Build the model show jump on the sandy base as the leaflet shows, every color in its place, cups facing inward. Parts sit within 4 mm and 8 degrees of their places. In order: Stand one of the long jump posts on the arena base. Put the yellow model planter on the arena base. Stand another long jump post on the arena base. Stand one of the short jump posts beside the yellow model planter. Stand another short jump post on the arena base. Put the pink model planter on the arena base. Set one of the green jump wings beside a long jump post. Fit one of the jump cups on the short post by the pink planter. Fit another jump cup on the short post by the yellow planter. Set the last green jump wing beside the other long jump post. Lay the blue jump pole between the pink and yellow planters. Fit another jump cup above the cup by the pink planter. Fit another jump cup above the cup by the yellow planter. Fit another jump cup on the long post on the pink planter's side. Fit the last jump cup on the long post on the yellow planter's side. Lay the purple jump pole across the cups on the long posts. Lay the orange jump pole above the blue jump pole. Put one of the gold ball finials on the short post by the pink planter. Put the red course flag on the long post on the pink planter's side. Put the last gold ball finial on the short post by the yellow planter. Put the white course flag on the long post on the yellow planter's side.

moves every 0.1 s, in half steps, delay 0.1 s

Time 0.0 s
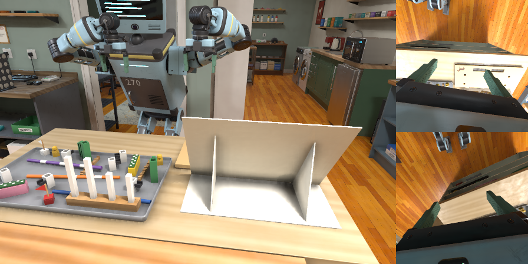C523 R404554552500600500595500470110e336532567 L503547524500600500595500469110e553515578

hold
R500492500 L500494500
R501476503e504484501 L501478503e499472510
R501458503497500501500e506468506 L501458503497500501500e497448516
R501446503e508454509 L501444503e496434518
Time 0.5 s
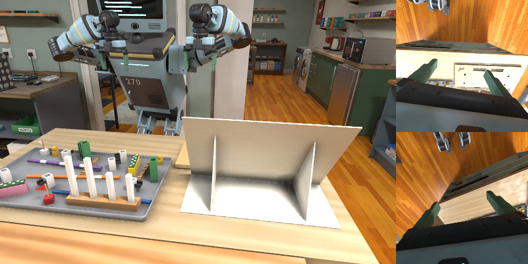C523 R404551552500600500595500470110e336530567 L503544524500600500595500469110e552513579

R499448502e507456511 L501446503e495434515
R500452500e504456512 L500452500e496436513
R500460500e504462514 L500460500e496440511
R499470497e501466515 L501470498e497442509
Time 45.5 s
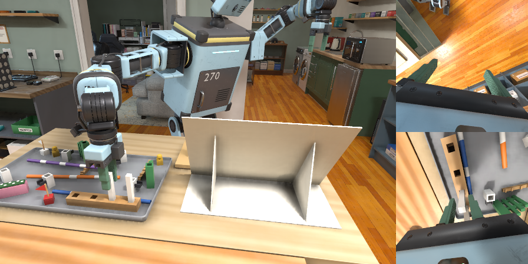C523 R443602393499600500513500599030e424538467 L650530582500600501579500562110e628489655

hold
hold
R500500500500500500470
hold
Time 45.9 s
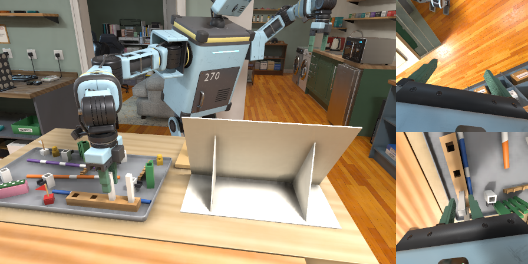C523 R443604393499600500513500599030e424538467 L650530582500600501579500562110e628489655

hold
hold
hold
hold
R500482500
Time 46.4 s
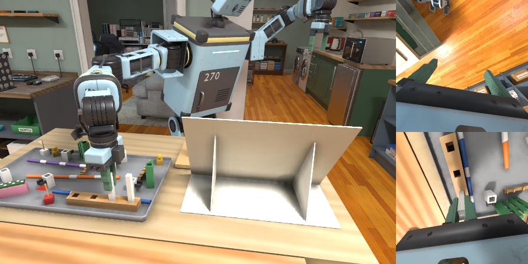C523 R443604393499600500513500599013e424538467 L650530582500600501579500562110e628489655

R502464501
R503448505
R506442515
R517440537
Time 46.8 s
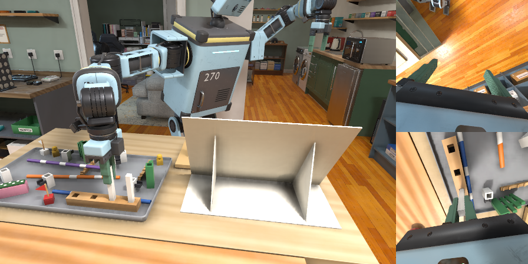C523 R443599393500600500513500599013e423537468 L650530582500600501579500562110e628489655

R529440563
R545436581
R557436587
R572440586
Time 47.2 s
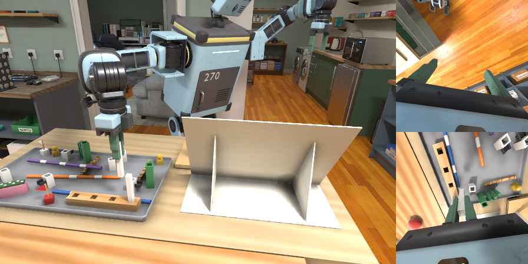C523 R449584405499600499513501599013e414533474 L650530582500600501579500562110e628489655

R585442579
R596450571
R606458561
R617474552e544492462
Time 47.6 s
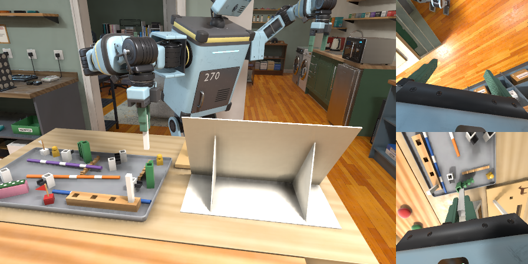C523 R466571422499600499513501599013e413532476 L650530582500600501579500562110e628489655

R623488544
R625504536
R624520532
R626526526
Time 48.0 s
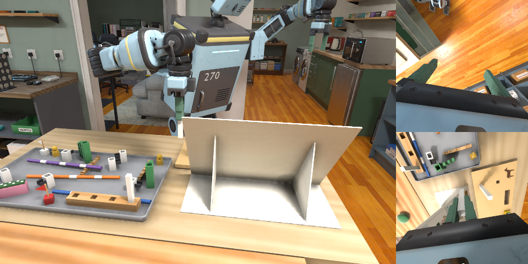C523 R488568432499600500513500599013e425531466 L650530582500600501579500562110e628489655

R627528524501498498500e594504458
R624530525
R623528525
R624530527
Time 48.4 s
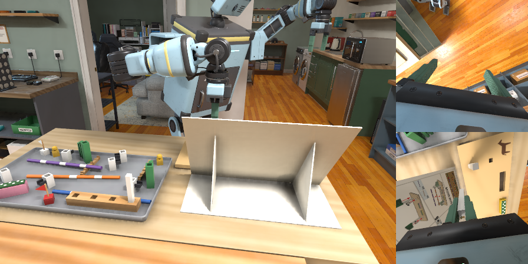C523 R518574438499600501512500599013e445532457 L650530582500600501579500562110e628489655

R621528528
R622528533e610508493
R621528537e612504500
R619528540e611508508
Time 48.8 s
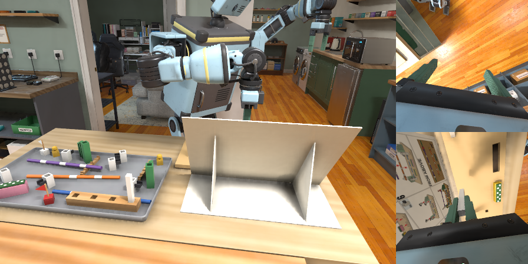C523 R544580445499600501512499599013e469535454 L650530582500600501579500562110e628489655

R619530542e613512517
R617528546e613510528
R612528549e609510535
R595528543
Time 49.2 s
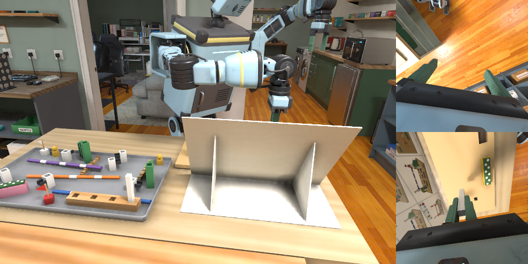C523 R570587454499600501512499599013e494537458 L650530582500600501579500562110e628489655

R573532533500500500500
R544532519
R518536508
R504526501
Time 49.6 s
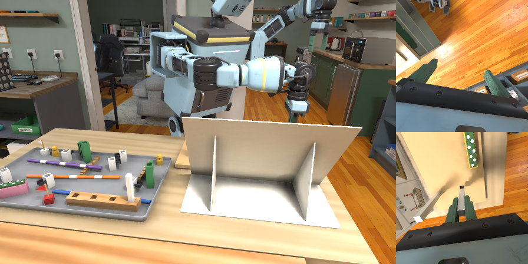C523 R586593462499600501512499599013e510540465 L650530582500600501579500562110e628489655

R501512498
hold
hold
hold
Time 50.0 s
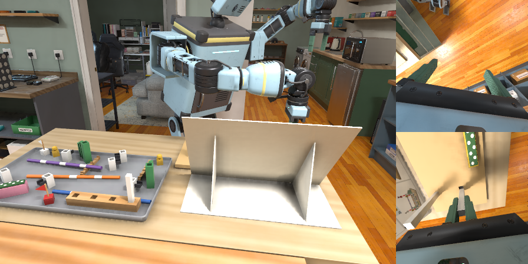C523 R587597462499600501512500599013e510542466 L650530582500600501579500562110e628489655

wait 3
R496502499
R492506497
R492510497
R496512501
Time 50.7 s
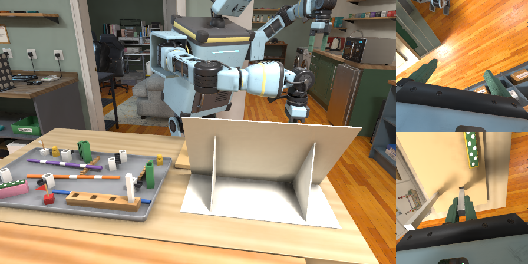C523 R586597462499600501512500599013e509542465 L650530582500600501579500562110e628489655

R497516501
R500520500
R500520500
R500518500500500500500
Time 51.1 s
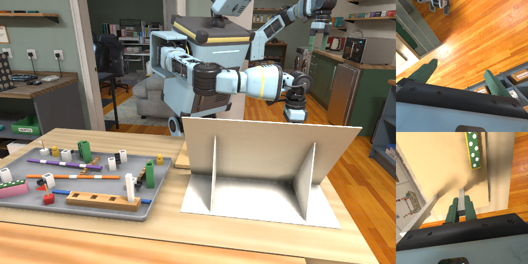C523 R585600462499600501512500599013e509544465 L650530582500600501579500562110e628489655

R500510500
R500504500
R500502500
hold
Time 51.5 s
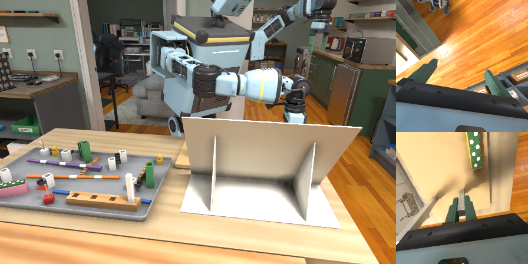C523 R585603462500600501512499599013e509545465 L650530582500600501579500562110e628489655

hold
R500500500500500500517
hold
hold
hold
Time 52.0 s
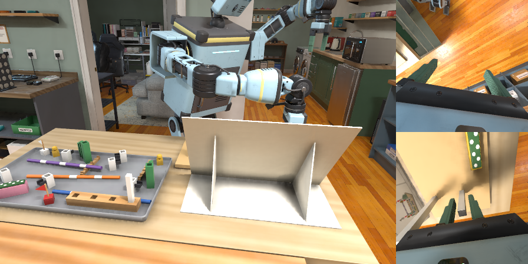C523 R585603462499600501512499599030e509545465 L650530582500600501579500562110e628489655

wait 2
R500482500
R500462500
R500438500e499464496
R496428501e496458494
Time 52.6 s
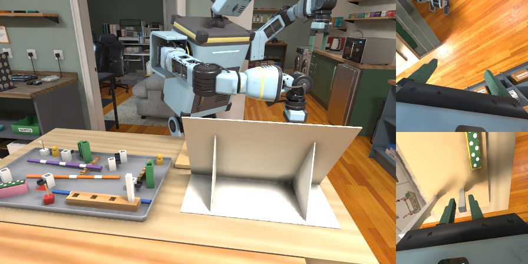C523 R585600462499600500512500599030e509544465 L650530582500600501579500562110e628489655

R477436501e477466486
R449456500
R417468495
R391470491
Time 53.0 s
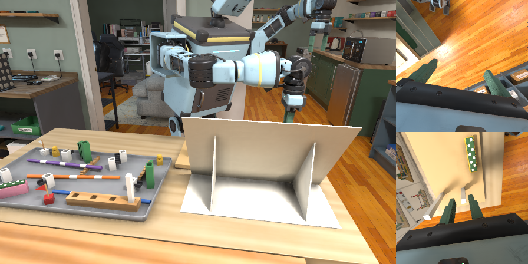C523 R580586462500600500512500599030e503537462 L650530582500600501579500562110e628489655

R375474487
R370476484e373490476
R370476477e372488486
R372476472e374490498
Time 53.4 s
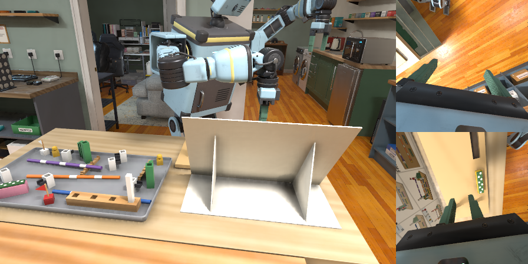C523 R555580459500600500512500599030e479535455 L650530582500600500579500562110e628489655

R372476465e377490507
R372476459e380490517
R377476452e386492525
R379474446e397490531
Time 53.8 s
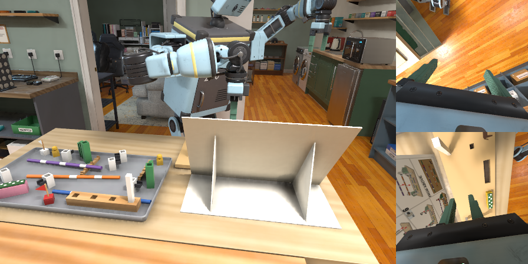C523 R528575451500600500512500599030e452533456 L650530582500600501579500562110e628490655

R383476439e408490534
R387476434
R391476429
R392482426
